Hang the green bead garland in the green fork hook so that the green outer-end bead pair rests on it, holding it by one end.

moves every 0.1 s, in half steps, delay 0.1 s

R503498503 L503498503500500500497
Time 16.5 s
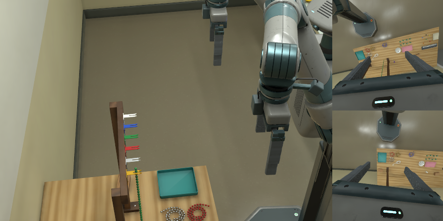C542 R536711558500600500502500400128e560664637 L556702439500600500501500400128e578653519

L496502505500502503500
L486506507501504506490
L466516513500508513500
L445528519499512520488
L419542529500518528500e501502521
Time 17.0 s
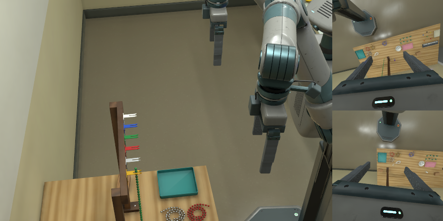C542 R536711558500600500502500400128e560664637 L551705441495600500498500400103e578653521

L399552534502522535487e505500519
L387556536504524539500e505498512
L383558538506526544487
L381558537507526545500
L380560538508526543487
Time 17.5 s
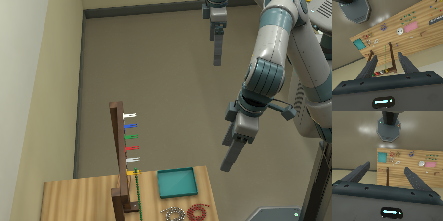C542 R536711558500600500502500400128e560664637 L529717448469595506481500402077e579653523

L380560538510526542500e493502471
L380560538511526543487
L380558538514526543500
L382558540515524541488e461518444
L383558538515524541500e443530440
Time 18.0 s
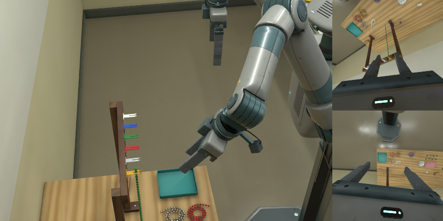C542 R536711558500600500502500400128e560664637 L504729455446581522463501407039e576654515

L383560538518526541490e438536431
L387556536518524538500e432546431
L397550534518522535497e427556437
L419540526515518528500e437552451
L444528521511514522500
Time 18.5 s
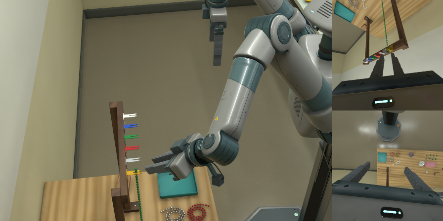C542 R535711558500600500502500400128e560664637 L480742462433561542447500415026e563663503

R505498504 L467514514507508514500
hold
hold
L502498504
hold
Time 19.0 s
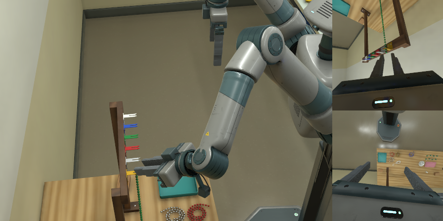C542 R536711558500600500502500400128e560664637 L477743464432558545445500417026e560666500

hold
hold
hold
L505496504
L506494505
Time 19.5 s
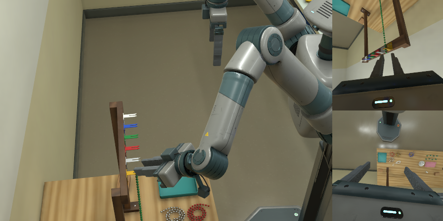C542 R535711558500600500502500400128e560664637 L476743464432558545445500417026e560666500

hold
hold
hold
L502500504500500500497
L498504506500500500496
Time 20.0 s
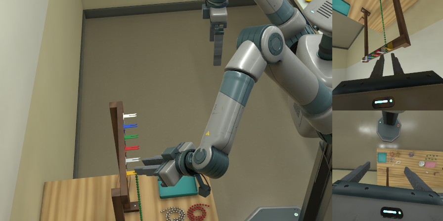C542 R535711558500600500502500400128e560664637 L477743464432558545445500417022e560665500

L494510511500500500497
L486520520
L480530525499500502497e466528519
L477532525e458534525
L479526522e457538527
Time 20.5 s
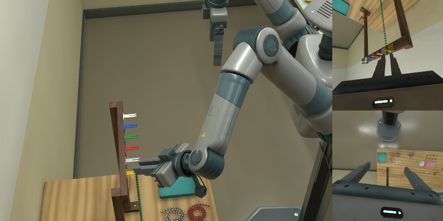C542 R536711558500600500502500400128e560664637 L473748467432557545445500417017e556669503

L484518516e465532523
L491510511e472528518
L496502507e480520512
hold
hold
